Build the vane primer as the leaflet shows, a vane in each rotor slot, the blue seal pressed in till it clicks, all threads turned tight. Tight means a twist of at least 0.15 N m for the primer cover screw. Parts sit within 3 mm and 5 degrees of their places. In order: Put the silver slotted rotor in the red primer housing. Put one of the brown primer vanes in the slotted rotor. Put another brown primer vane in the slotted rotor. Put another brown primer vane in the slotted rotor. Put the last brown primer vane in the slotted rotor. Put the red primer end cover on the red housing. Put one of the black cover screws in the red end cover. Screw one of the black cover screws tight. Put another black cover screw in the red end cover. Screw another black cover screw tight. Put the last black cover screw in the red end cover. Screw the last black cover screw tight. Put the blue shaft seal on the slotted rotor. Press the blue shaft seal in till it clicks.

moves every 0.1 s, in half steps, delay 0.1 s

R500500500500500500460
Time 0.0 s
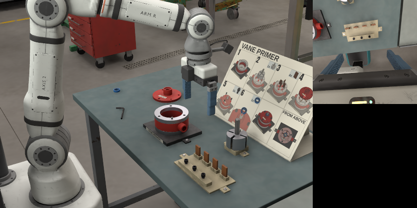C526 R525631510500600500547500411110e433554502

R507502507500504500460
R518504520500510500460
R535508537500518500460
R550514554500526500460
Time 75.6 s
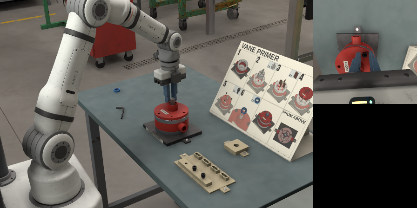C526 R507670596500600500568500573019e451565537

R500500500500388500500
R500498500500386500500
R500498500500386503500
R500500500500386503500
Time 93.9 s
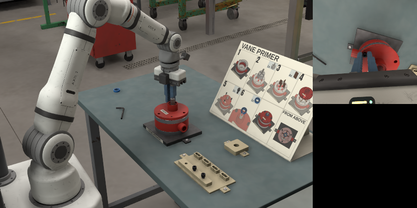C526 R507671596499600500563500423012e451566537

R503500500500610497500
R503500500500610497500
R503500500498612499500
R501500498498604499500
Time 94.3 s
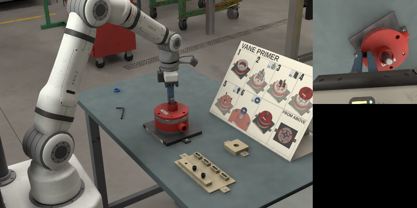C526 R507671596500600500487500401011e451566537

R500500500500566500500
hold
R500500500500506500500
hold
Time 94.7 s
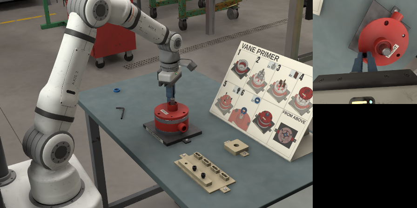C526 R507671596500600500460500409010e451566537

hold
R500500500500546500500
R500500500500592500500
R500500500501614498500
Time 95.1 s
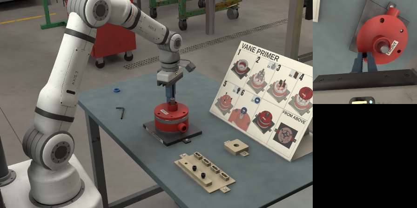C526 R507671596500600500433499426011e451566537

R500500500500616497500
R499500502498616499500
R500500503500616500500
R502500501500616500500
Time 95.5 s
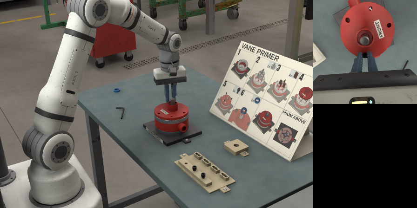C526 R507671596500600500400500501011e451566537

R503500500500606500500
R503500500498570499500
hold
hold
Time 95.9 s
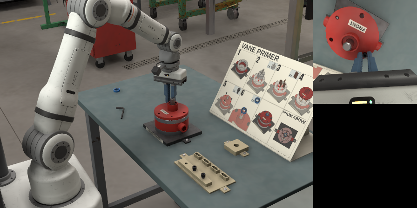C526 R507671596500600499413500550012e451566537

hold
R501500498501500498510
R501500498501500498507
hold
hold
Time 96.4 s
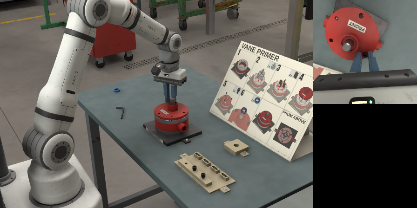C526 R507671596500600500413500550019e451566537

hold
hold
R500498500500456500500
R500500500499410502500
R500500500499390502500
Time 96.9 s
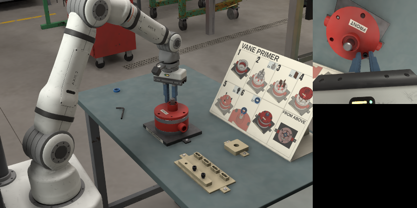C526 R507671596500600500405500530019e451566537

R500500500502388501500
R500498500502388501500
R500500500500396500500
R500500500500434500500
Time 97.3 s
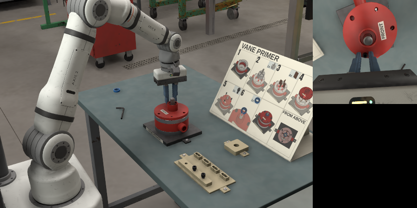C526 R507670596500600500412500452019e451566537

hold
R501498498500496500500
R500500500
hold
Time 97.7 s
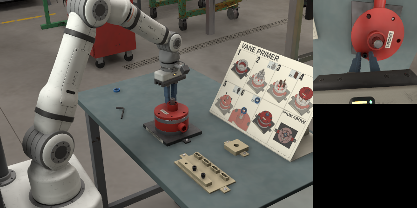C526 R507671596500600500424500435019e451565537

R500496500
R500482500500496500500
R500462497500492500507
R502440487500480500500
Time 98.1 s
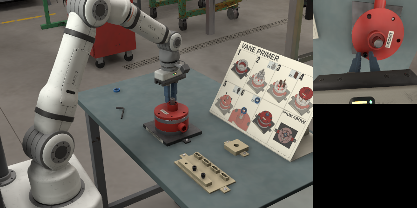C526 R507668596500600500425500434019e450565536

R505428472500470500500
R510444444499464502500
R514472417499462502500
R517494405500462500500
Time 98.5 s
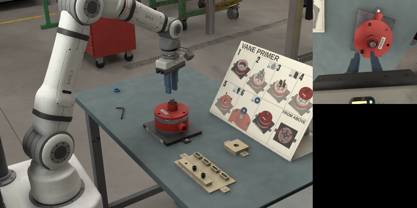C526 R508656588500600500442500419026e446560527

R519506403500462500500
R517512402499462502500
R517518405499462502500
R517522405500460500500
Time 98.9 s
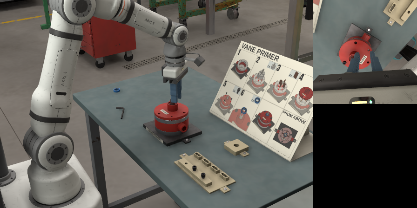C526 R512657567500600500466500406026e443557518

R517524405500460500500
R517528405500462500500
R518530408498462499500
R517532409498462499500
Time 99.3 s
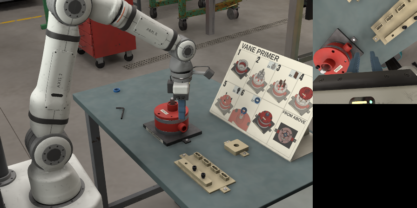C526 R516663547500600501494501400026e443557512

R517536409498462499500
R517540409500462500500
R516542414500460500500
R516546418498462499500
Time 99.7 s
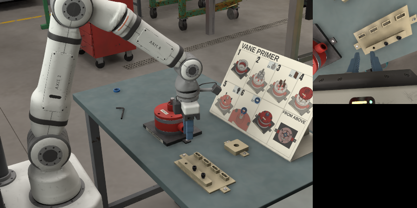C526 R520671527500600501523501403026e447557508

R513548429498466499500
R509544452497474500500
R506536475497484500500
R501520491500492500500
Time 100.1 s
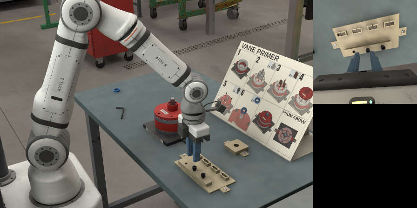C526 R522681514500600500544500410026e454560505

hold
hold
hold
R500510500
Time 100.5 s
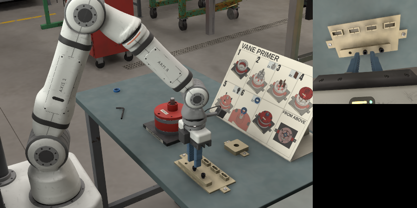C526 R522682514500600500546500411026e454560505

R501520498
R501524498
R502520501
R500510500
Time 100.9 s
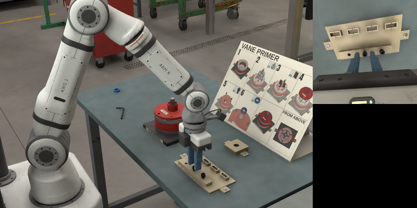C526 R522686513500600500546500411026e457561506

hold
hold
R500500500500500500474
hold
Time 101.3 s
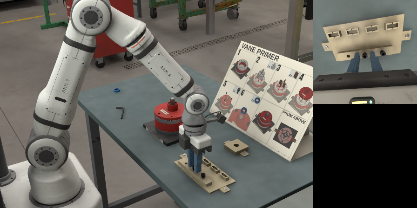C526 R522687513500600500545500411026e458561506

hold
hold
hold
hold
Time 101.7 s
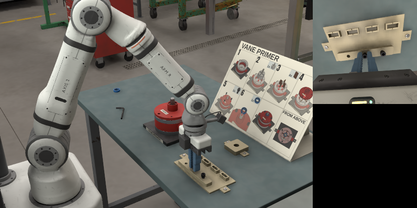C526 R522687513500600500546500411011e458561506

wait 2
R500484500
R500468503500496500500
R497458515500486500500
R497462529500476500500
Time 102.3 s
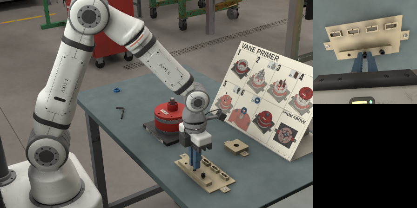C526 R522683514500600500547500412011e454560506

R496466544500470500500
R498468552500466500500
R496470558500462500500
R495474560500462500500
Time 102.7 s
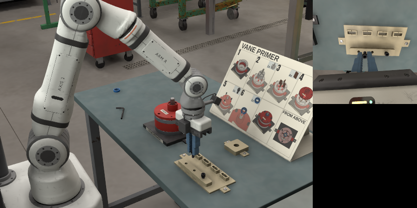C526 R522675524500600500566500425011e450558509

R495476560500464500500
R495478560502464501500
R495478560502462501500
R497480561500464500500
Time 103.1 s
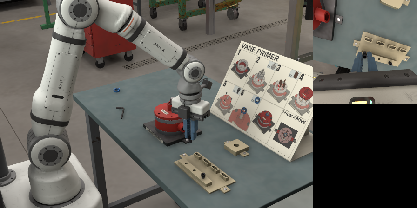C526 R521670537500600500584500446011e448558512

R495482563500464500500
R495482563500464500500
R494482561502464501500
R495484563502464501500
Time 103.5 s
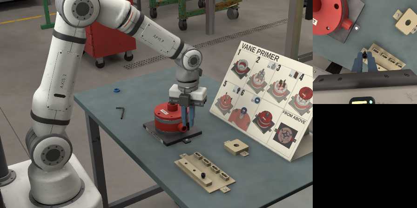C526 R520666550500600499596500470011e448559516

R495486563500462500500
R495488563500462500500
R495490563500464500500
R495492563502464501500
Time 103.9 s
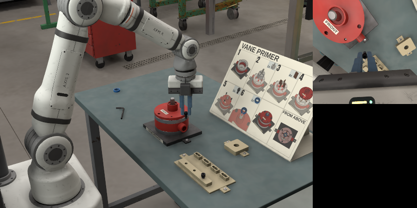C526 R519664563500600499600500498011e449560521

R497498561502464501500
R496504555500468500500
R497512539500476500500
R498516520500486500500
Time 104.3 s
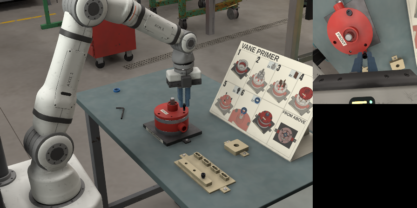C526 R518664576500600499597500522011e451562527

R500510507
R499502502500498500500
R500500500
hold
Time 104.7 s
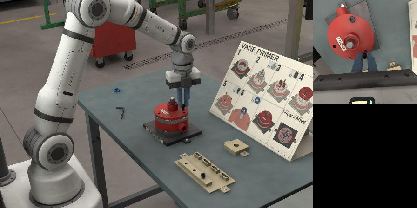C526 R517666577500600499596500527011e452563528

hold
hold
R501504498
R504508498
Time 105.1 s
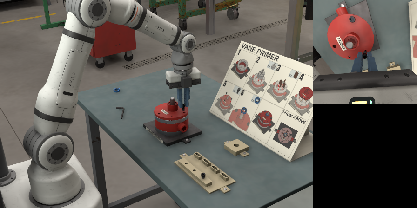C526 R518666577500600499596500527011e452563528

R504512498
R501512498
R500512500
R500512500
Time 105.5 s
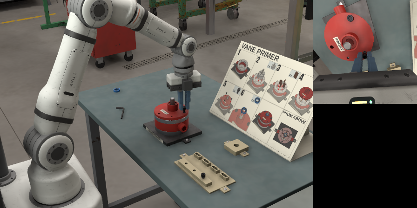C526 R518669577500600499596500527011e453563528

R500512500
R498510499
R500506500
hold
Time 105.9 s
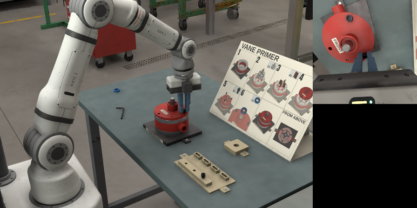C526 R518670577500600499596500527011e454564529

hold
R501504498501546498500
R501504498501590498500
R501504498500610500500
R501504498500612500500
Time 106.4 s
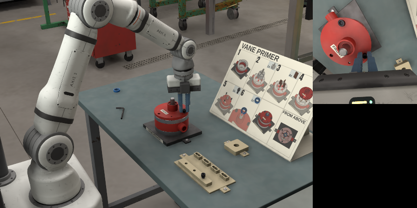C526 R518670577500600500599500486011e454564529

R500504500498614499500
R498504499498614499500
R498504499498614499500
R498504499501612498500
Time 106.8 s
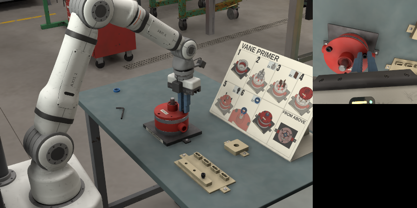C526 R518671577500600499557499418011e454564529

R498504499500612500500
R500504500500614500500
R500504500498614499500
R500504500498614499500
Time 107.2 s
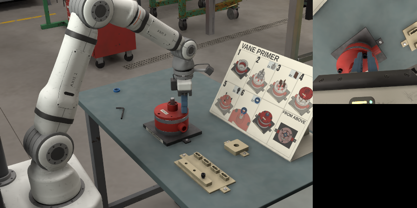C526 R518671577500600500489500401011e454564529

R500504500500612500500
R500504500500612500500
R500504500498614499500
R500504500500614497500
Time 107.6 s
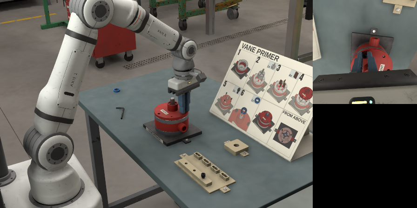C526 R518671577500600499414499449011e454564529

R500504500500612497500
R500504500501612498500
R500504500500614500500
R500504500498606499500
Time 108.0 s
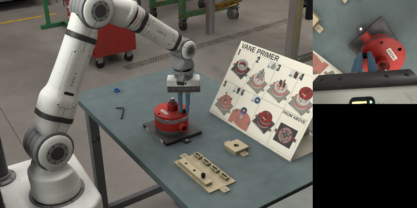C526 R518671577500600500404500527011e454564529

R500504500498568499500
hold
R500504500500506500500
hold
